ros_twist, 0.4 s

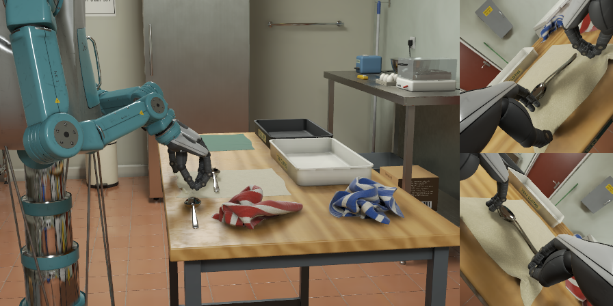R 370 -96 23, 1 0 -100, 99 15 1, 0, tips 15 46 121, 22 53 124, 4 53 123. L 369 88 22, 2 0 -100, -99 14 -2, 52, tips 15 -13 124, 21 -80 125, 4 -80 125. Base. Camera 266 -1656 437, 12 97 -21, 99 -13 -1

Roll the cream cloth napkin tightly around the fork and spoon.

right_twist: {linear: {x: 0.006, y: 0.003, z: 0.021}, angular: {x: 0.00, y: 0.00, z: 0.00}}
right_gripper: {position: 0.000}
right_thumb: {thumb_x: -0.005, thumb_y: -0.027, thumb_z: 0.015}
right_index: {index_x: 0.002, index_y: 0.011, index_z: 0.009}
right_middle: {middle_x: 0.000, middle_y: -0.001, middle_z: 0.006}
left_twist: {linear: {x: -0.013, y: 0.000, z: -0.001}, angular: {x: 0.00, y: 0.00, z: 0.00}}
left_gripper: {position: 0.052}
left_thumb: {thumb_x: 0.000, thumb_y: 0.000, thumb_z: 0.000}
left_index: {index_x: 0.000, index_y: 0.000, index_z: 0.000}
left_middle: {middle_x: 0.000, middle_y: 0.000, middle_z: 0.000}
cmd_vel: {linear: {x: 0.000, y: 0.000}, angular: {z: 0.000}}
